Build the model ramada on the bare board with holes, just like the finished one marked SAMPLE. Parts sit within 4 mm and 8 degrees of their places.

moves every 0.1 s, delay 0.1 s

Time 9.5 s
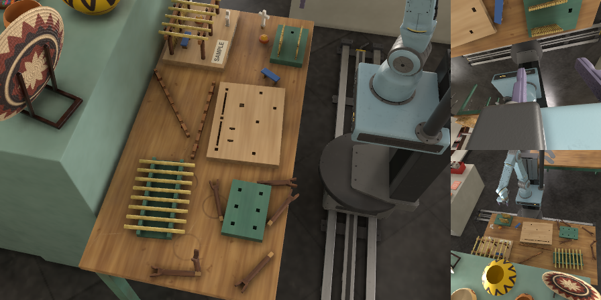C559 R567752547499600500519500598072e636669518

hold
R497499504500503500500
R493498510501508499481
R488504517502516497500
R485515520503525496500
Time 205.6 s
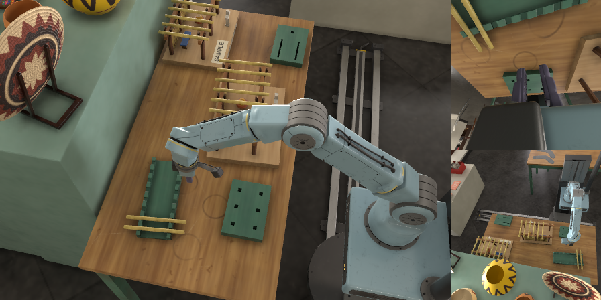C559 R473795400500600499510501599021e548708392

R471521463500499500500
R472524464
R476528468500499501500
R482530476
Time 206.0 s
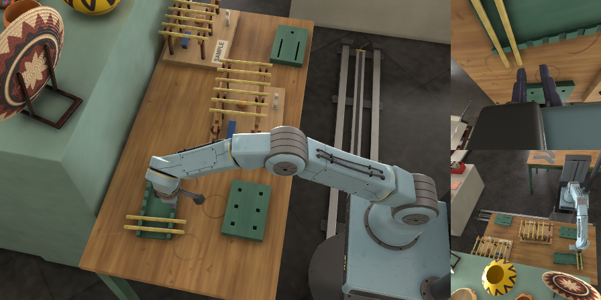C559 R461804384500600499509501600021e538722383

R489526486
R494521493
R498511498
hold
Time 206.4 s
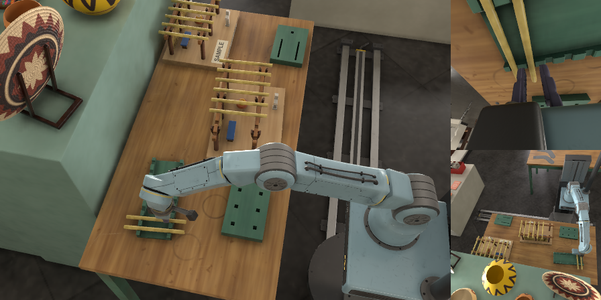C559 R457815378499600499509501600021e532733379

R500500500
hold
R499502500
R494509500
R490517501
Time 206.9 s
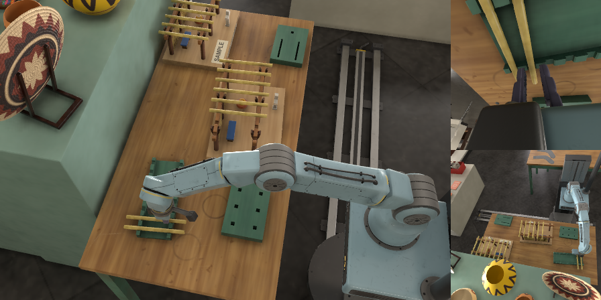C559 R456816378499600499509501600021e532734379

R493520502
R498515502
R500507501500500500500
R500503501
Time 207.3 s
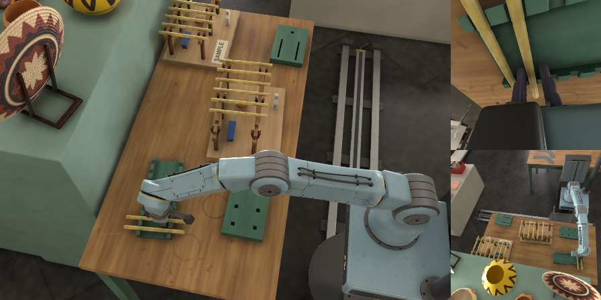C559 R454823379499600499509501600021e530742379

hold
R500500500500500500479
hold
hold
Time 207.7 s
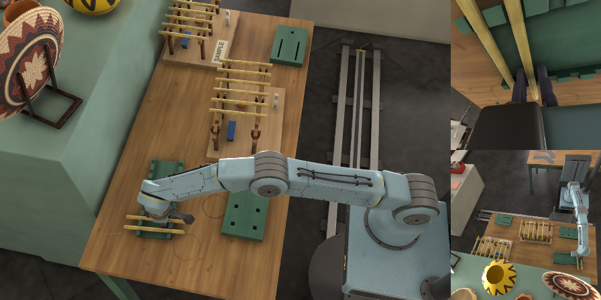C559 R453823379500600499509501600013e529742379

hold
hold
hold
hold
R501487501
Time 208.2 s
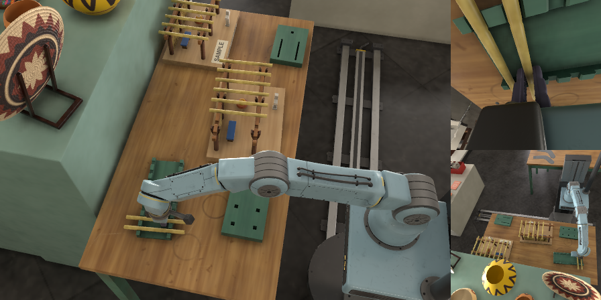C559 R453823379499600499509501600011e529742379

R503474503
R510464512
R519463521500501500500
R526466529
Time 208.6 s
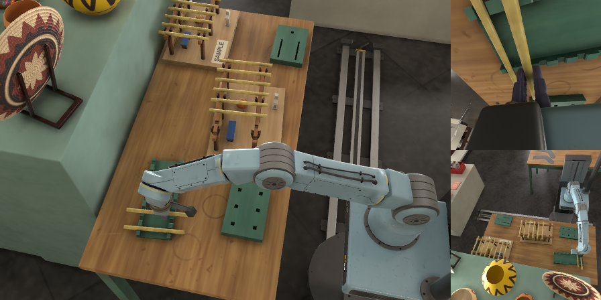C559 R457812383499600499509501600011e532734380

R530471533
R532477535
R534479536500501499500
R534481537
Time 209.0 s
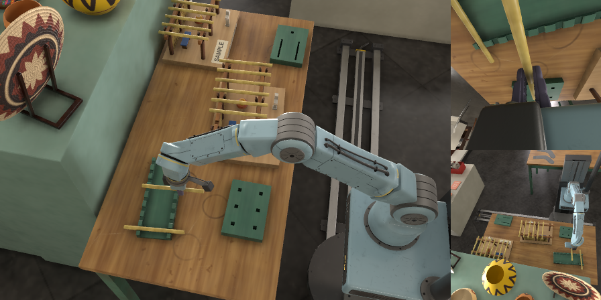C559 R470800397499600499510501600011e542715388

R534481537e526472523
R534481537
R534482537500501500500
R533482537
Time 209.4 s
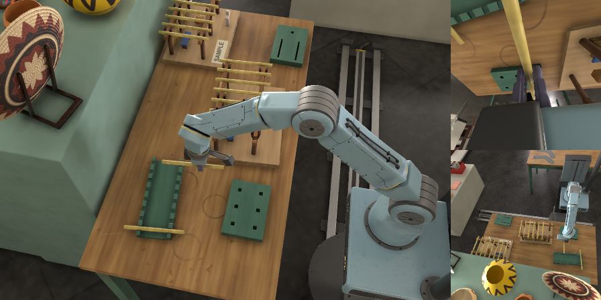C559 R485791414499600499511501599011e553703398

R533482537
R534482537
R534483537500501500500
R535485538
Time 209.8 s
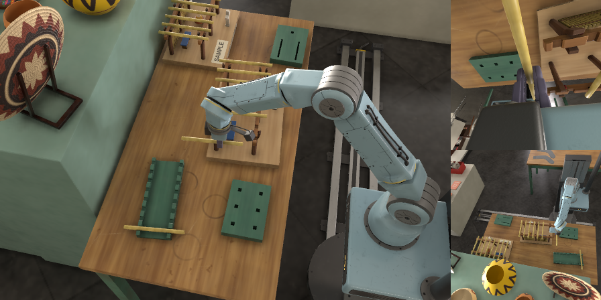C559 R500784430499600499512501599011e565694404

R535489537
R530498533
R525507527500501499500
R515513517
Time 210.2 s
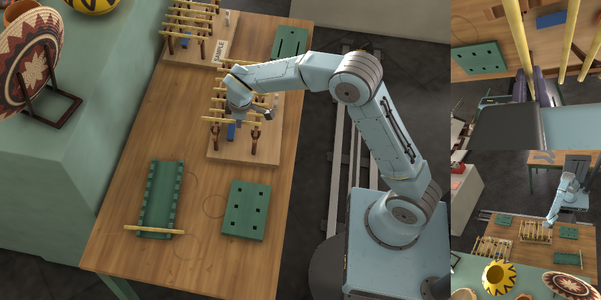C559 R514781445499600499512501599011e575689410

R507515507
R502510502
hold
hold
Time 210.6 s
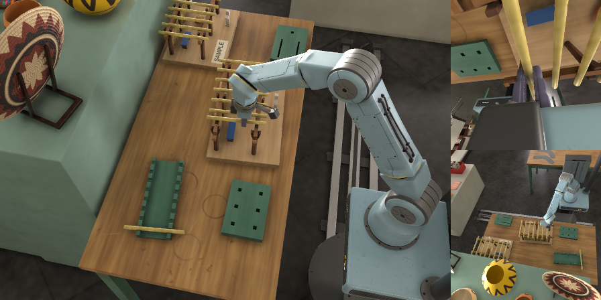C559 R517786448500600499513501599011e575690414

hold
R500504500
R500508500
R499509500
R500508500
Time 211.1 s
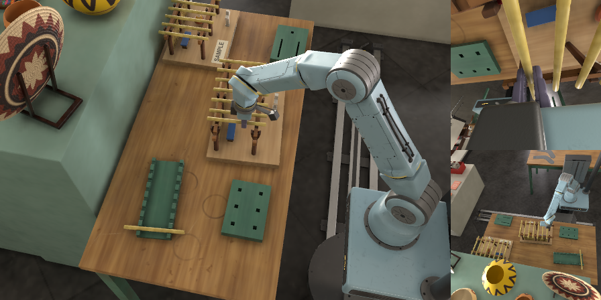C559 R517788448500600499513501599011e575691414

R500507500
R500507500
hold
R500501500
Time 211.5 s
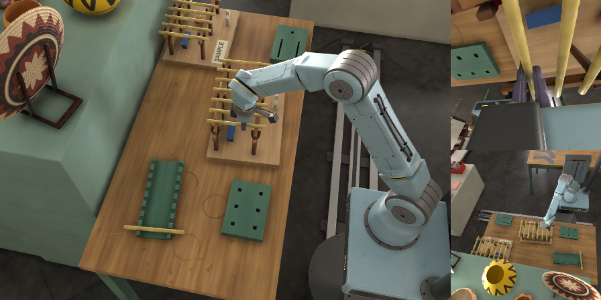C559 R516791448499600499513501599011e573692415

hold
hold
R500500500500499500510
hold
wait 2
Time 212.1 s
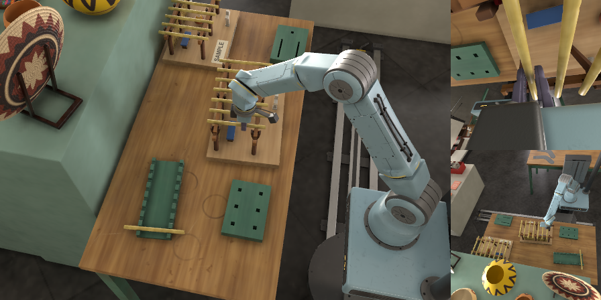C559 R516791448499600499512501599018e573692415

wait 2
R500500499
R500498498
R499487498
R497478496
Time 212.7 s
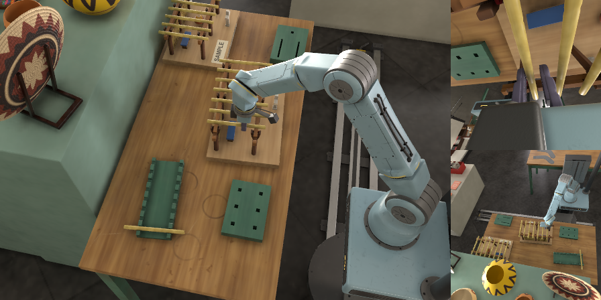C559 R516791448500600499512501599021e573692415

R487480483
R475489468
R468499460
R468508459
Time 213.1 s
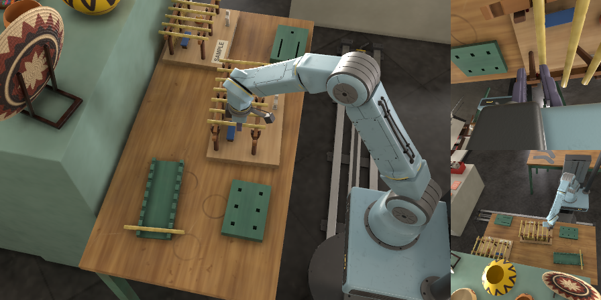C559 R511783440499600499512501599021e573690409

R468512459500499500500
R468513459
R469513460
R468513459
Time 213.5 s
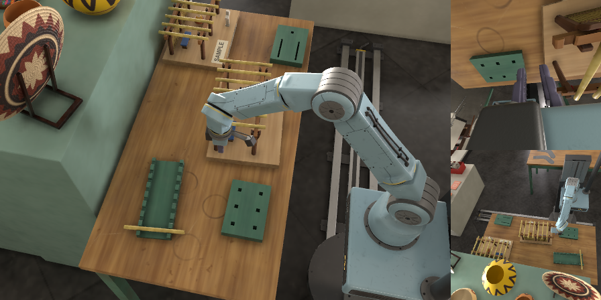C559 R497787422500600499512501599021e563694402

R468513459500499500500
R468513460
R467513459500499501500
R468513459
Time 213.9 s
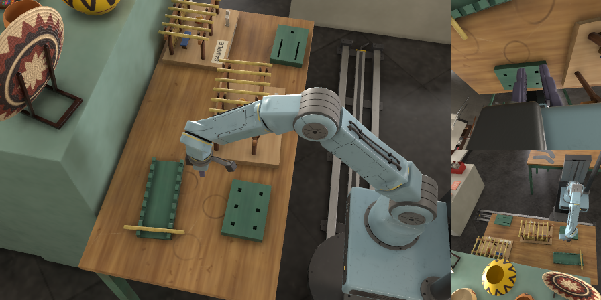C559 R483793404500600499511501599021e553702393

R468514459
R468515460500499500500
R469517461
R471521462
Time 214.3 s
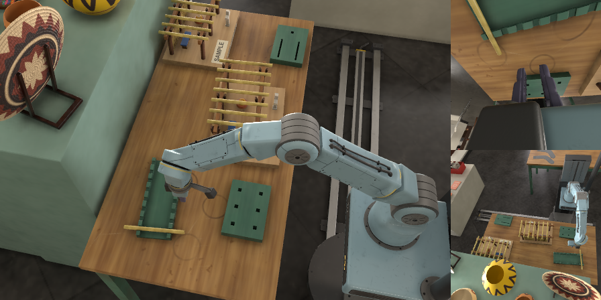C559 R469799386500600499509501600021e542713384

R474526466
R479528474
R487525484
R494521492
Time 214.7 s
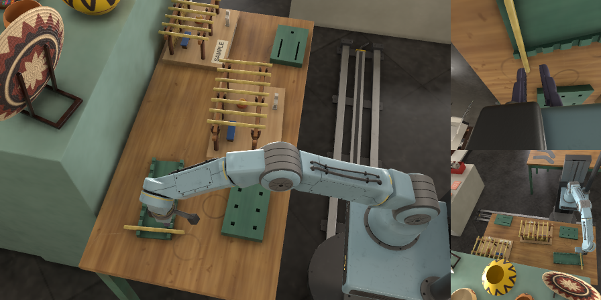C559 R458809372500600499509501600021e534729375

R498512497
hold
R500500500500499500500
hold
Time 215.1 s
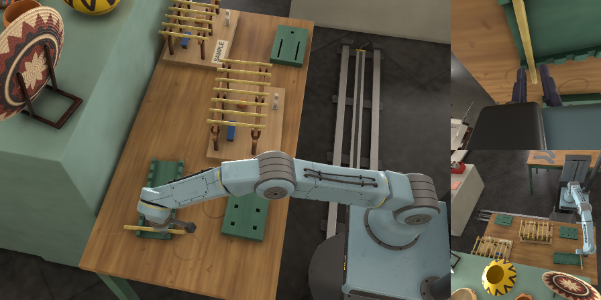C559 R456815370500600499509501600021e532734374

hold
R494509501
R489518501
R492521501
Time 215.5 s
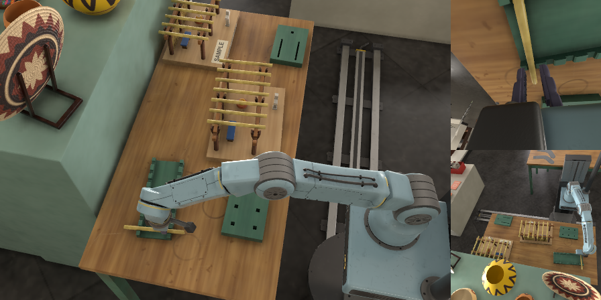C559 R455816370499600499508501600021e531737374

R498514502500501501500
R500507502
R500503501500500500500
hold
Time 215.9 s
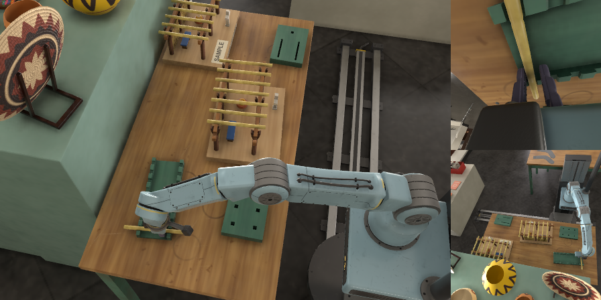C559 R453823371499600499509501600021e529743374

R500500500500500500479
hold
hold
hold
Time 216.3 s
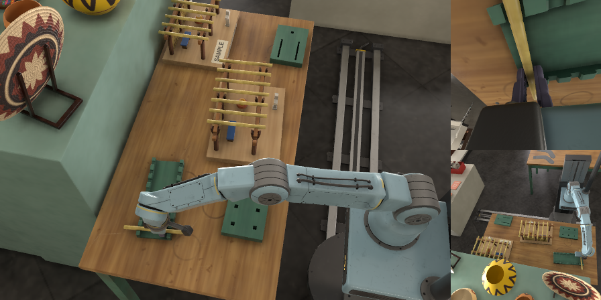C559 R453823371499600499509501600012e529743374

hold
hold
R500488500
R502475502
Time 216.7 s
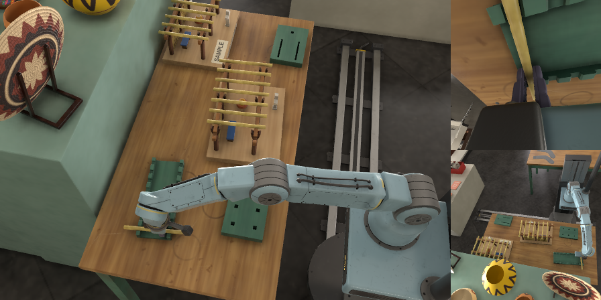C559 R453823371499600499509501600011e529743374

R510465511
R519465520
R525468527
R529473531500501500500
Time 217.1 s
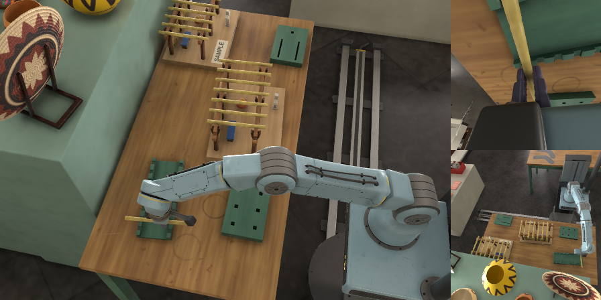C559 R457810375499600499509501600011e533730377

R532479534
R533481535
R533483535
R533484535500501499500
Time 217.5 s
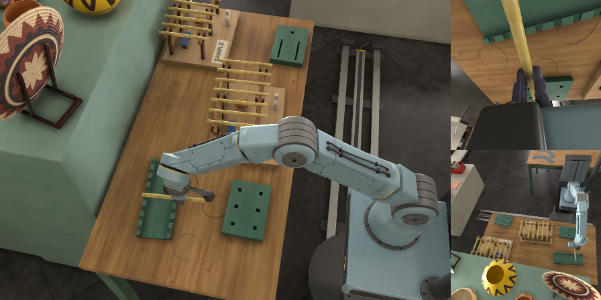C559 R471800390499600499510501599011e544712386

R534485536
R533485535
R534484536
R534484536500501500500e527479520
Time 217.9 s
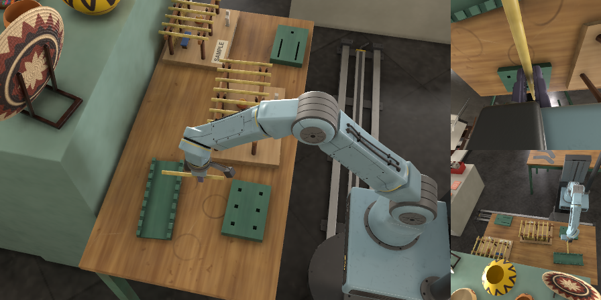C559 R485794405499600499511501599011e554700394

R533485535
R533485535
R534485536
R533487535500501500500
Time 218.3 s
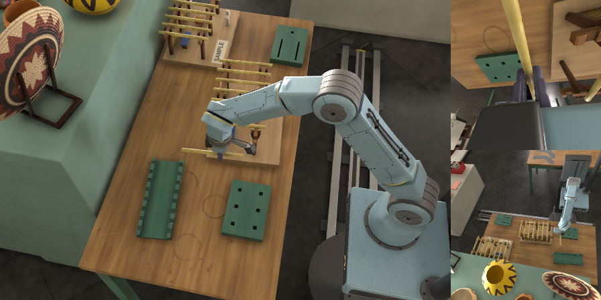C559 R500787421499600500512501599011e566692401

R530492532
R524498526
R516506517
R509510509
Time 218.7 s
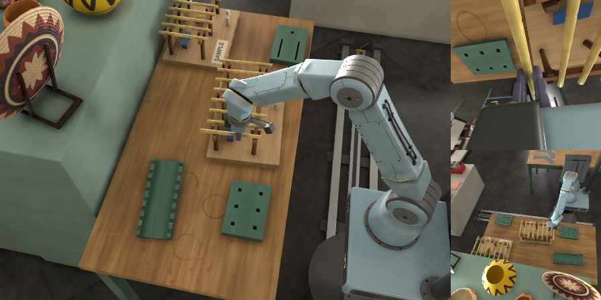C559 R513783435498600499513501599011e575687407

R503508503
R501502501
hold
hold
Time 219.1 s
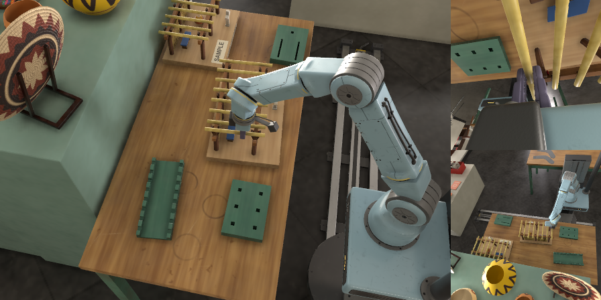C559 R515786437499600500513501599011e575688408

R499504500
R499508500
R500509500
R500508500
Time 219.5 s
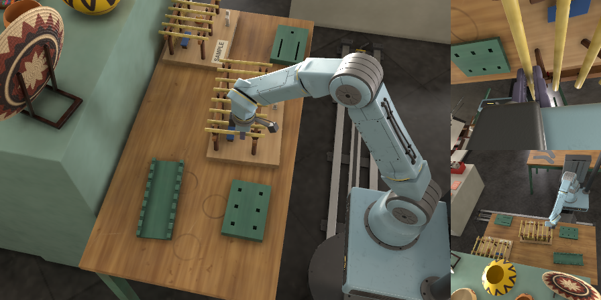C559 R515788437499600500513500599011e574688409

R500508500
R500507500
hold
R500501500
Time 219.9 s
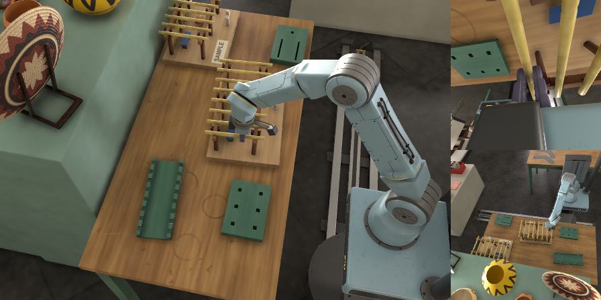C559 R515791437499600500513500599011e573690409

R500501500
hold
R500501500500500500510
hold
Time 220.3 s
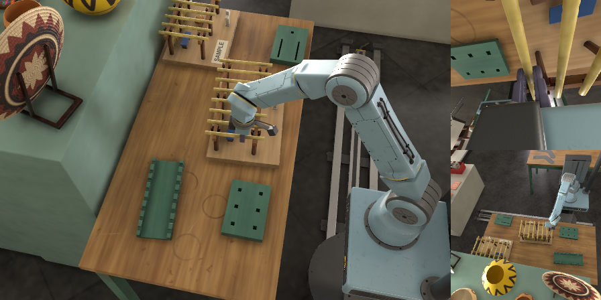C559 R515791437499600500513500599011e573690409

hold
hold
hold
hold
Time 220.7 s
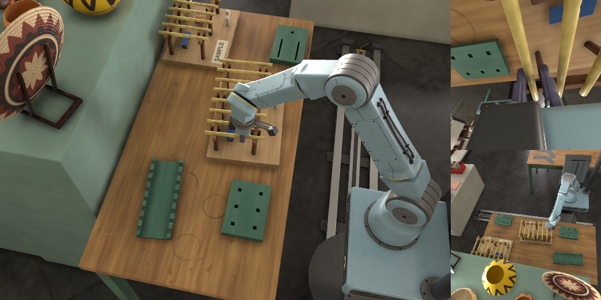C559 R515791437499600500513500599021e573690409

R500499499
R500497498
R500490498
R500480499
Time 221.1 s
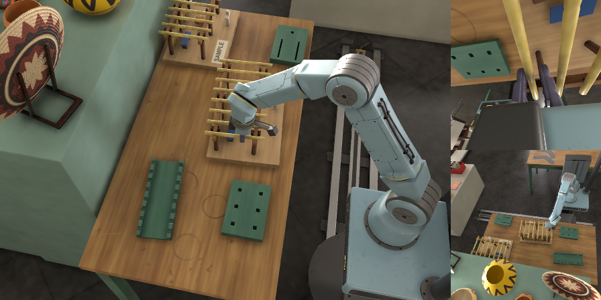C559 R515790436499600500513500599021e573689409

R503469498
R507462497
R513459494
R518461492
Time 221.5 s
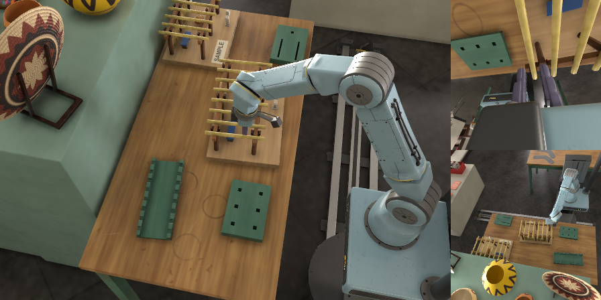C559 R517776435499600500513500599021e579684405

R524465489
R526472488
R522487489
R516501492500500499500
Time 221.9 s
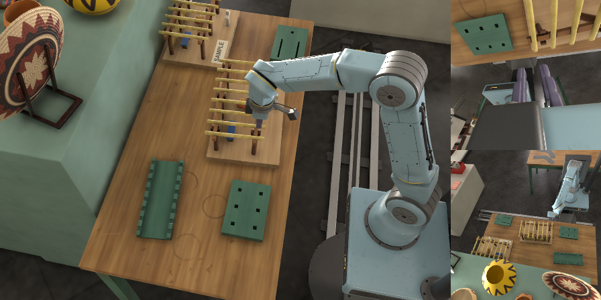C559 R528762431498600500513500599021e592676398

R508506496
hold
R500500500
hold
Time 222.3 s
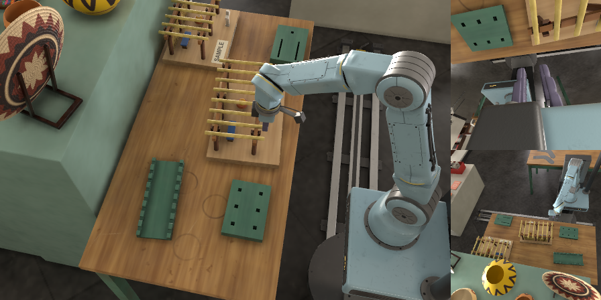C559 R531764429499600500513500599021e595674396

hold
hold
hold
hold
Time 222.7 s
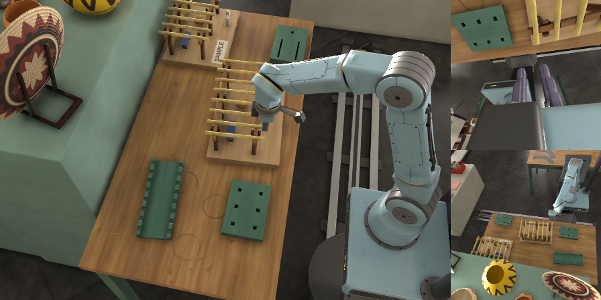C559 R531764429499600500513500599021e594674396

hold
hold
